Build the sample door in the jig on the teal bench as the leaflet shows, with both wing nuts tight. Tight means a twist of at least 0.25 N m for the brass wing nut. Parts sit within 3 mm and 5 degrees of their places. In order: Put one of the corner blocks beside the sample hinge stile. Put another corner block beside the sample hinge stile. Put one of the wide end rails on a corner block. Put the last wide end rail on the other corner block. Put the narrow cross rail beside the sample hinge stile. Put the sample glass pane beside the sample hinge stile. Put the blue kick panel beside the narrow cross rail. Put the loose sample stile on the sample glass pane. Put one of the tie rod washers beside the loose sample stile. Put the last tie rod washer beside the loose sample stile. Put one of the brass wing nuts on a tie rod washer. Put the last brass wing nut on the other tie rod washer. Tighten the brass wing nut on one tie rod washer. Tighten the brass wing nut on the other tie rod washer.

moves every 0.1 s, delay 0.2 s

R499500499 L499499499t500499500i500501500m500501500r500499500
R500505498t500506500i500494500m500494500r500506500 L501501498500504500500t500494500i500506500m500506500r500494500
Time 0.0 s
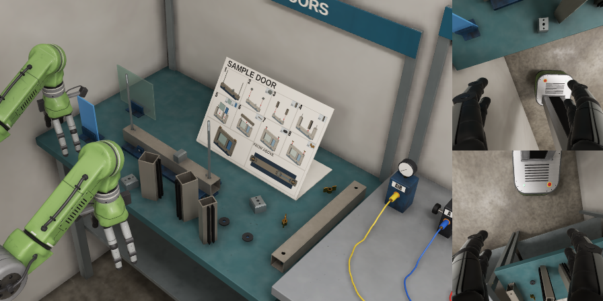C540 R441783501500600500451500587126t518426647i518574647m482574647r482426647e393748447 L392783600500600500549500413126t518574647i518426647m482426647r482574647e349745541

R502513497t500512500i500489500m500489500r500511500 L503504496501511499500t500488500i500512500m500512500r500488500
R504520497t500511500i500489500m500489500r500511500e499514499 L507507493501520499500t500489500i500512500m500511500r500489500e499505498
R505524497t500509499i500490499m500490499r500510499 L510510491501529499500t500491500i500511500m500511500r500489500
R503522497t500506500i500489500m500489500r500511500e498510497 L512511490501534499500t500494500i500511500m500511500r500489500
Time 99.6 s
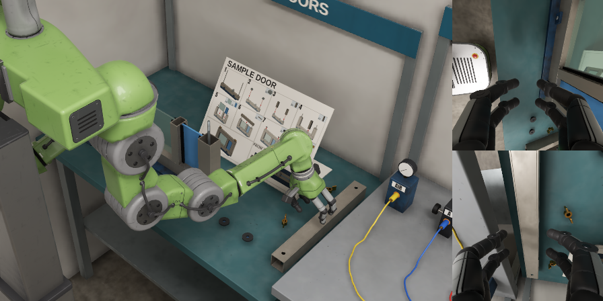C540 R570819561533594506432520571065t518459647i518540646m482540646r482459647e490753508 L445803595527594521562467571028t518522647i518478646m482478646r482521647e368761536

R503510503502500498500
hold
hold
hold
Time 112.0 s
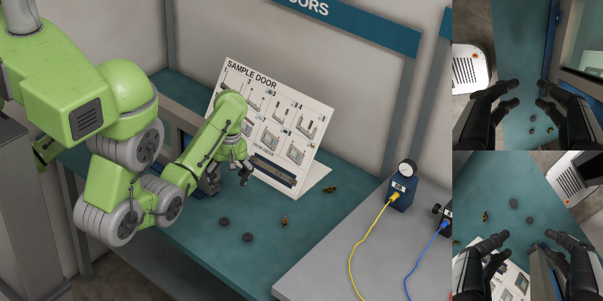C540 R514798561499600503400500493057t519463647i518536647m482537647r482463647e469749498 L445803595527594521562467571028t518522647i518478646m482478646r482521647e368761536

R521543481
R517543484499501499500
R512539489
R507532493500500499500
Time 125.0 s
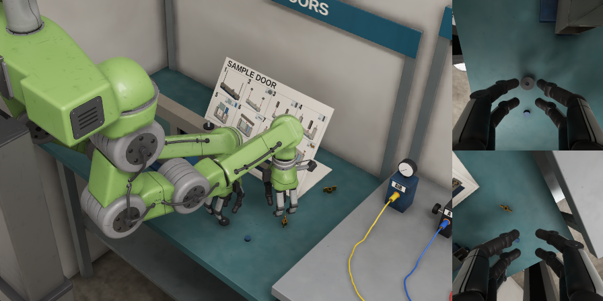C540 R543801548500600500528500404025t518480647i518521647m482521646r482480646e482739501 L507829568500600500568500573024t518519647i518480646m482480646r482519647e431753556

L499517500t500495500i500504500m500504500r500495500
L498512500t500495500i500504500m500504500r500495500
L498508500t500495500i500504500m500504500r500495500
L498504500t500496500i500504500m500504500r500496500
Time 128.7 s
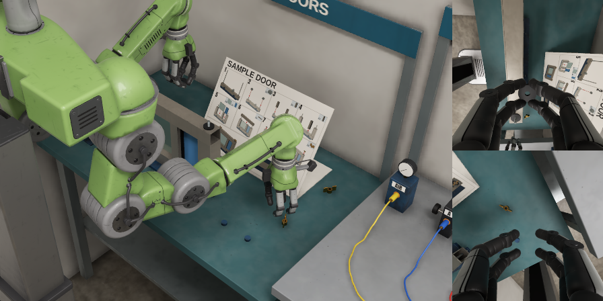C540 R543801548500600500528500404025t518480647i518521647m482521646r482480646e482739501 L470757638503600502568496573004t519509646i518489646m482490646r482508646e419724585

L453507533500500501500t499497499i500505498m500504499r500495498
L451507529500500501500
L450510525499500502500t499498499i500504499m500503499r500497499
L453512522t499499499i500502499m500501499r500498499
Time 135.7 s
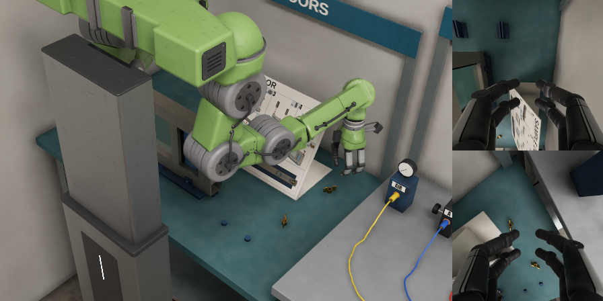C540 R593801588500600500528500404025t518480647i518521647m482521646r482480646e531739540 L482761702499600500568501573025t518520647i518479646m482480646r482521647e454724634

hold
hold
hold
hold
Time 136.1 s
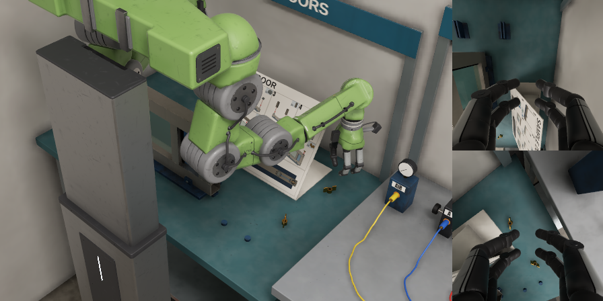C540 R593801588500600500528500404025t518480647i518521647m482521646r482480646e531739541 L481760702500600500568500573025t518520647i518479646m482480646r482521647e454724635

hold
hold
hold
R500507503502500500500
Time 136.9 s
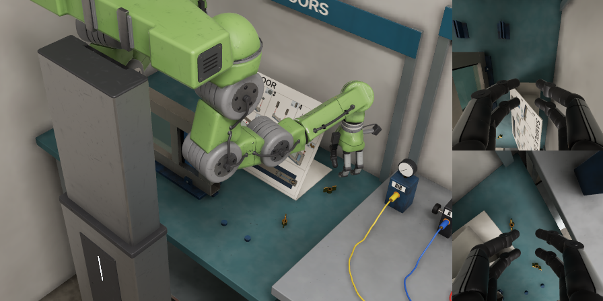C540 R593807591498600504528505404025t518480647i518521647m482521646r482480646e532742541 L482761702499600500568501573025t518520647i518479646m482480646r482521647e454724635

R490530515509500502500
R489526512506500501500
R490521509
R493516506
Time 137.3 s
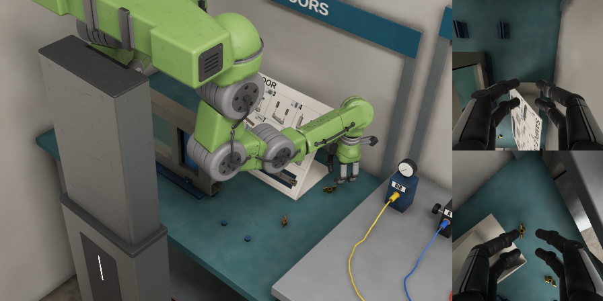C540 R590819598495599516527516405025t518480647i518521647m482521646r482480646e532748541 L482760702499600500568500573025t518520647i518479646m482480646r482521647e454724635

R495512504501500500500
R498506501
hold
hold
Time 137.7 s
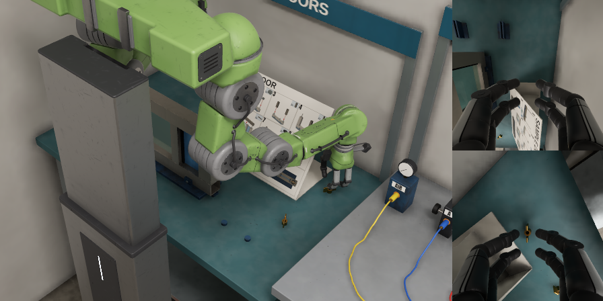C540 R588824600495599517527517405025t518480647i518521647m482521646r482480646e532750542 L482761702499600500568501573025t518520647i518479646m482480646r482521647e454724635

hold
hold
hold
hold
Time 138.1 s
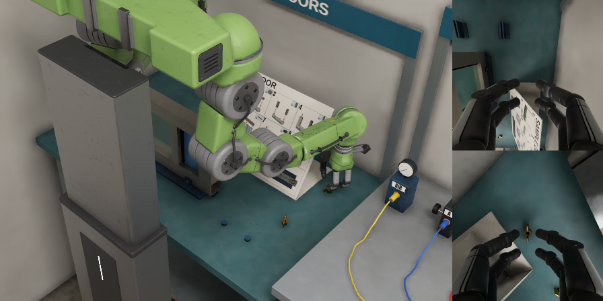C540 R588825600495598517527518405025t518480647i518521647m482521646r482480646e532750542 L482760702499600500568501573025t518520647i518479646m482480646r482521647e454724635

R501500499
hold
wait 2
R499509500t500505500i500495500m500495500r500504500
R498518502500501500500
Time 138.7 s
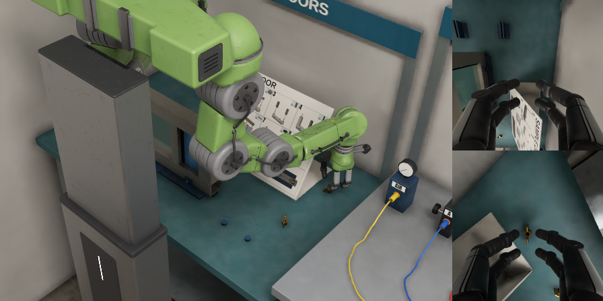C540 R589825600495598517527518405025t518480647i518521647m482521646r482480646e532750542 L482760702499600500568501573025t518520647i518479646m482480646r482521647e454724635

R498522503t500505500i500495500r500504500
R499517503500501500500t500505500i500494500m500495500r500504500
R498513501t500505500i500495500m500495500r500504500
R498508500t500505500i500494500m500495500r500504500
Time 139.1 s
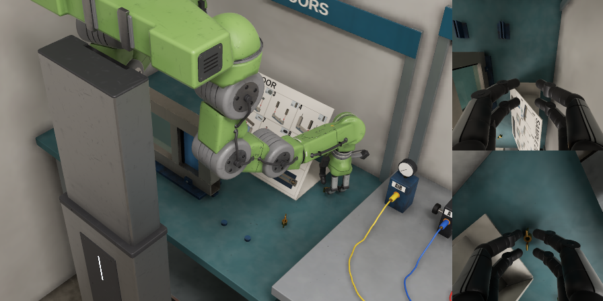C540 R588833601495599517526517405013t518486647i518515647m482515646r482484646e533752543 L482760702499600500568501573025t518520647i518479646m482480646r482521647e454724635

R499504500t500505500i500494500m500495500r500504500
Rt500505500i500494500m500495500r500504500
Rt500505500i500494500m500495500r500504500
Rt500500499i500499499m500495500r500505500
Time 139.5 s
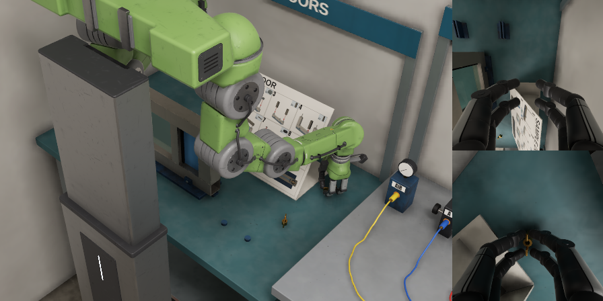C540 R588835602495599517525517405002t518492647i518509648m482509647r482489646e533752544 L482760702500600500568500573025t518520647i518479646m482480646r482521647e454724635

Rt500502499i500496499m500499500r500501500
Rt500515492i500479489m500482490r500517491
Rt500527485i500463476m500466477r500533478
R500498499t500534477i500454463m500457465r500542467
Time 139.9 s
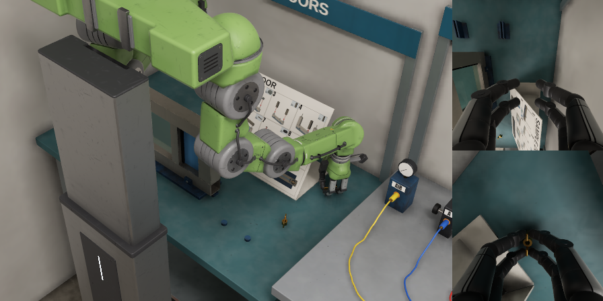C540 R588835602495599517525517405000t518493647i518508647m482506646r482492646e533752544 L482760702499600500568501573025t518520647i518479646m482480646r482521647e454724635

R501489499m500458466
R503479497t500532478m500459467r500540469
R510468493
R516462489
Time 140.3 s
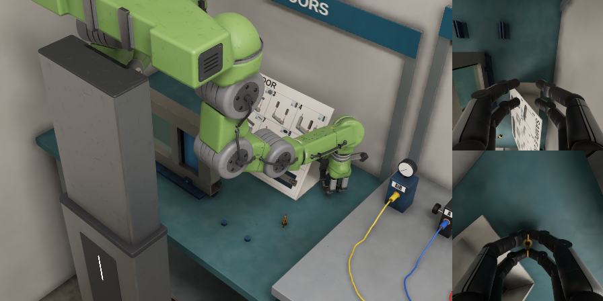C540 R589829601495598517525517405000t519494646i518507647m482506646r482493645e533751543 L482760702499600500568501573025t518520647i518479646m482480646r482521647e454724635

R521455487
R521453486
R517450486
R510448486
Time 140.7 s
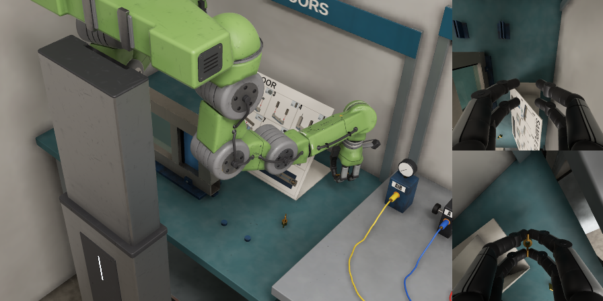C540 R597811596496598517525518405000t519494646i518507647m482506646r482493645e536746542 L482760702499600500568501573025t518520647i518479646m482480646r482521647e454724635

R496451489
R482455491
R468464493
R460473494e475499489
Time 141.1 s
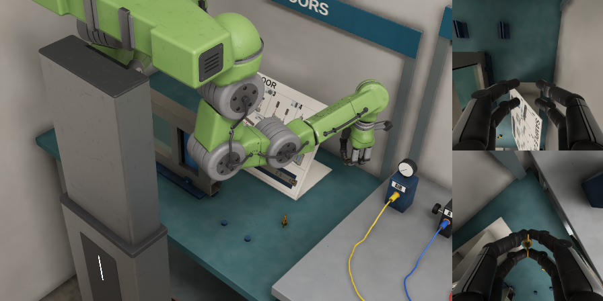C540 R594792592496598517525518405000t519494646i518507647m482506646r482493645e534740539 L482760702499600500568501573025t518520647i518479646m482480646r482521647e454724635

R460485493e475507488 Le501500501
R465495493e478508489
R475500495
R483502496
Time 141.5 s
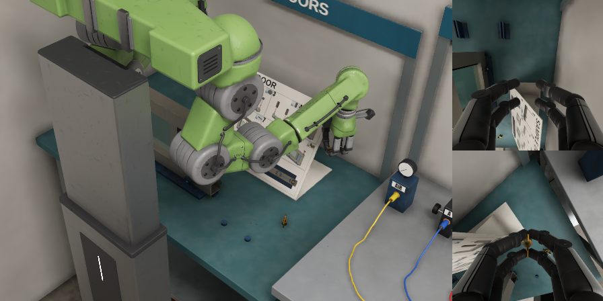C540 R579786590496598517525517405000t519494646i518507647m482506646r482493645e523741534 L482760702500600500568501573025t518520647i518479646m482480646r482521647e454724635

R491502497
hold
hold
hold
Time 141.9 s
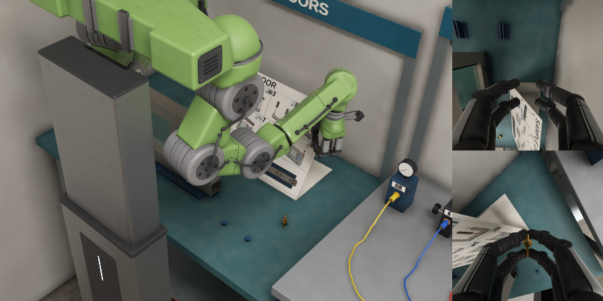C540 R576787589495598517525517405000t519494646i518507647m482506646r482493645e519742532 L482760702499600500568501573025t518520647i518479646m482480646r482521647e454724635

hold
R500499499 B494497500
B484491500
B471483500
B461477500
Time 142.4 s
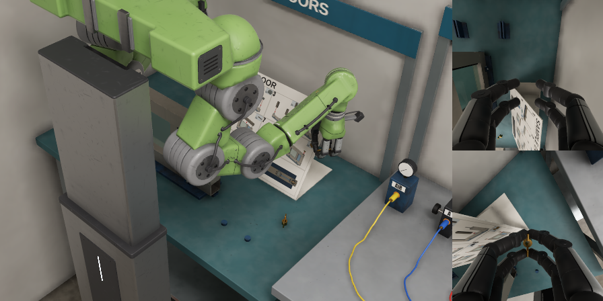C540 R576787587495599516525517405000t519494646i518507647m482506646r482493645e519742529 L481761700499600499568501573025t518520647i518479646m482480646r482521647e453724632

B452473500
B446470500
Ri500455462r500540470 B443468500
B444468500
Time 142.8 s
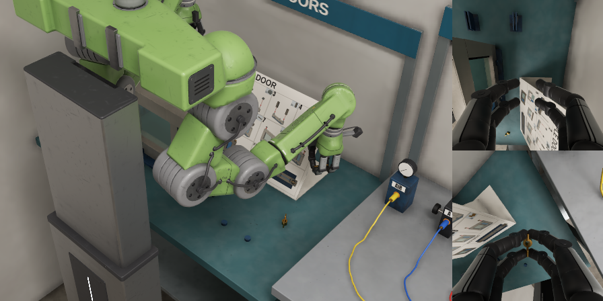C540 R570787561495598517525517405000t519494646i518507647m482506646r482493645e514742508 L475760674500600500568500573025t518520647i518479646m482480646r482521647e448724610

B448470500
B453473500
B461478500
B471484500
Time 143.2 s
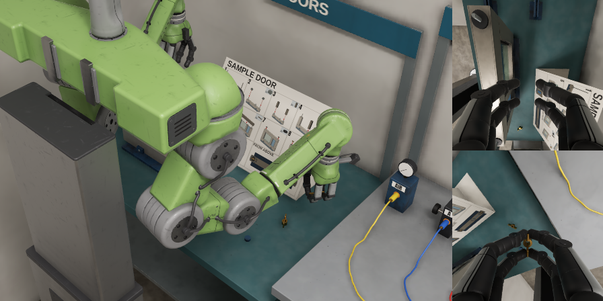C540 R564787537495598517525517405000t519494646i518507647m482506646r482493645e509742483 L470760650499600500568500573025t518520647i518479646m482480646r482521647e443724586

B482490500
hold
hold
hold
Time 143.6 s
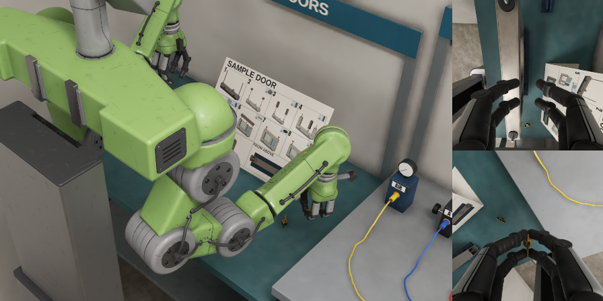C540 R562786530495598517525518405000t519494646i518507647m482506646r482493645e506742474 L468760642500600500568500573025t518520647i518479646m482480646r482521647e440724577

hold
hold
hold
hold
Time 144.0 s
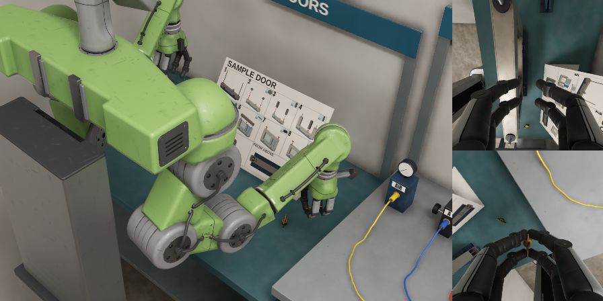C540 R563787532495599516525517405000t519494646i518507647m482506646r482493645e506742474 L468761645499600499568501573025t518520647i518479646m482480646r482521647e440724577

hold
hold
hold
L510505496500496500500
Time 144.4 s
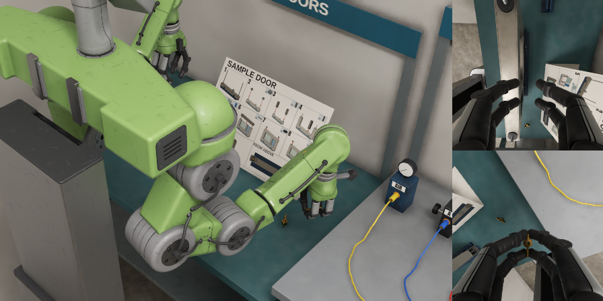C540 R563787531495598517525517405000t519494646i518507647m482506646r482493645e506742474 L468760644499600500568500573025t518520647i518479646m482480646r482521647e440724577

Re500501500 L521509490500491500500e508500495
Re501502500 L533515484500485501500e513497492
L543519480500479501500e517500492
Rm500459466r500539471e501502501 L549523477500475501500e520503492
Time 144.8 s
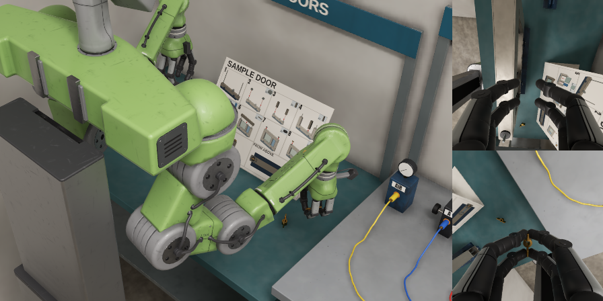C540 R562787531495599517525517405000t519494646i518507647m482506646r482493645e506742474 L476764641499600499559501581025t518520647i518479646m482479646r482521647e443723575

L551525475500473501500
L550525472500472501500
L548525470500471501500
L546525466500470501500e522506491
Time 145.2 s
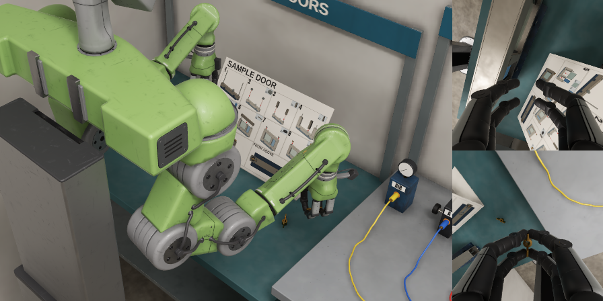C540 R563787531495599517525517405000t519494646i518507647m482506645r482493645e506743474 L497775631497600498525503597025t518520647i518479646m482479646r482521647e452725571

Re500497500 L543526463500469501500e512507494
L541526461500468501500e519507487
L539526460501468501500e518505486
L536529458502468500500
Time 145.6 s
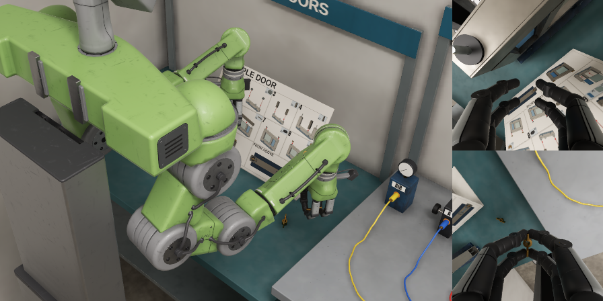C540 R563787531495598517525517405000t519494646i518507647m482506645r482493645e506742474 L515786616495600496481503598025t518520647i518479646m482479646r482521647e460727567

L534529457502469499500e513512483
Re502501501 L532531456502469499500e513515483
L531531456502469498500
L531531458502470498500
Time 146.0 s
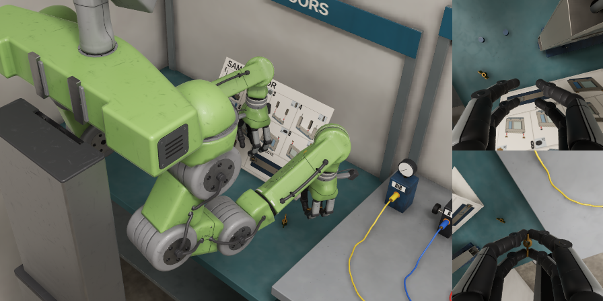C540 R563787531495598517525517405000t519494646i518507647m482506645r482493645e506743474 L530799598496600497440499580025t518520647i518479646m482479646r482521647e467731559

L529533458502472498500
L527533459502474498500
L525533461501476498500
L521529468501480498500
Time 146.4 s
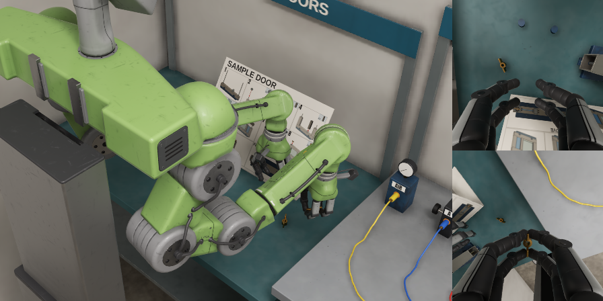C540 R563787531495598517525517405000t519494646i518507647m482506645r482493645e506742474 L544814579498600500411498545025t518520647i518479646m482479646r482521647e474734553

L516524475500484498500
L510518483500489498500
L505513490500493498500
L501507496
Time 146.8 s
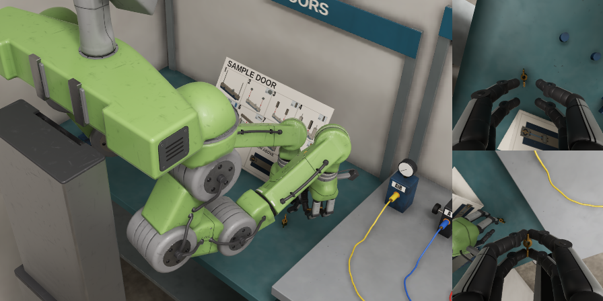C540 R563787531495598517525517405000t519494646i518507647m482506645r482493645e506742474 L550823570499600500404499526025t518520647i518479646m482479646r482521647e481735549

L500502499500499499500
hold
L498499500
hold
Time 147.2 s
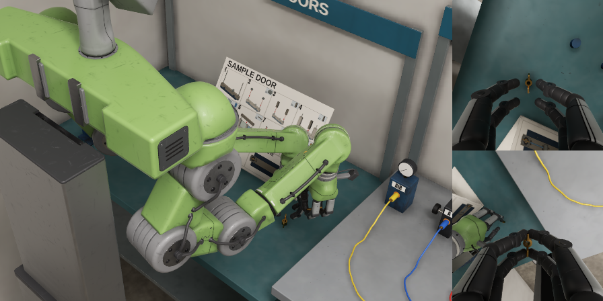C540 R563787531495598517525517405000t519494646i518507647m482506645r482493645e506742474 L551825568500600500403500523025t518520647i518479646m482479646r482521647e481735549

hold
hold
hold
L498499501
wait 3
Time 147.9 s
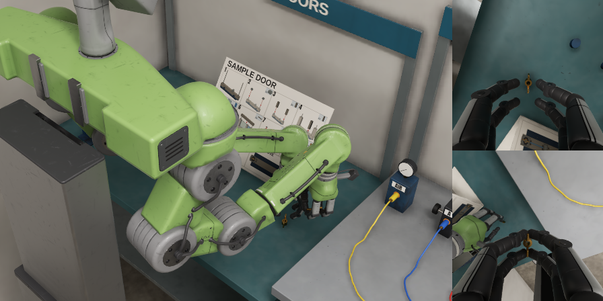C540 R563787531495598517525517405000t519494646i518507647m482506645r482493645e506742474 L551825569500600500403500524025t518520647i518479646m482479646r482521647e481735549

L498509500t500495500i500505500m500504500r500495500
L498519499
L498522499t500495500i500505500m500504500r500495500
L499517499t500495500i500505500m500504500r500495500
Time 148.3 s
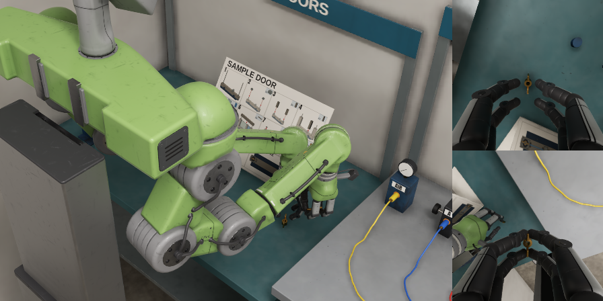C540 R563787531495598517525517405000t519494646i518507647m482506645r482493645e506742474 L551829569500600500403500524018t518517647i518482646m482482646r482518647e482736549

L498512500t500495500i500505500m500504500r500495500
L498508500t500495500i500505500m500504500r500495500
Lt500495500i500505500m500504500r500495500
Lt500495500i500505500m500504500r500495500
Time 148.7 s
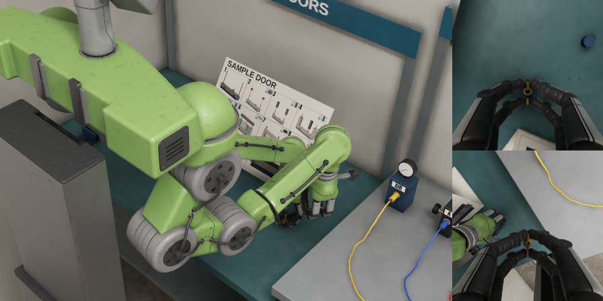C540 R563787531495598517525517405000t519494646i518507647m482506645r482493645e506742474 L550836569500600500403500524006t518510647i518489647m482487646r482511647e484737550

Lt500495500i500505500m500504500r500495500
Lt500500499i500501500m500504500r500495500
Lt500500499i500500499m500505500r500499500
Lt500486493i500519490m500517492r500483491
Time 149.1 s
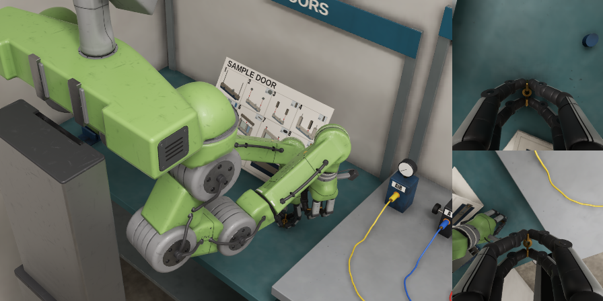C540 R563787531495598517525517405000t519494646i518507647m482506645r482493645e506742474 L551835569500600500403500524002t518508647i518490647m482490647r482508647e484738550

Lt500474486i500535478m500532479r500467478
L499498500500499500500t500467478i500545466m500542466r500456464
Ri500454461r500539472 L498490502500498500500i500544466e494505500
R497498501 L495481506500495500500m500540468r500458466e488507500
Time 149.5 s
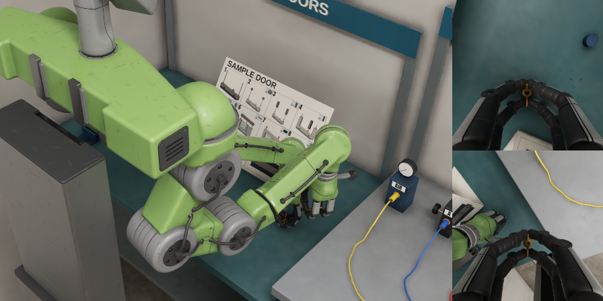C540 R563787531495598517525517405000t519494646i518507647m482506645r482493645e506742474 L551835569500600500403500523000t518505646i518492646m482493646r482506646e484738550

R491495507500497499500 L487475518500489500500
R483490515500494498500e499503505 L481472530500483500500
R473485526500490497500e499506508 L474471540500476500500e490498508
R467479534501487496500 L470468546500471500500
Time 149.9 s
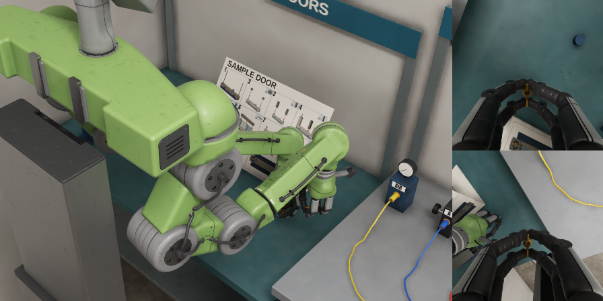C540 R559784535496599516531517406000t519494646i518507647m482506645r482493645e505742475 L546825577500600500400500505000t518505646i518492646m482493645r482506646e477740551

R463476538502484495500 L467467548499468500500
R461473539503482495500e497495513 L466467549500467500500e489495511
R461471539503481495500 L465467549500466501500
R462470539502480494500 L464468548500465501500
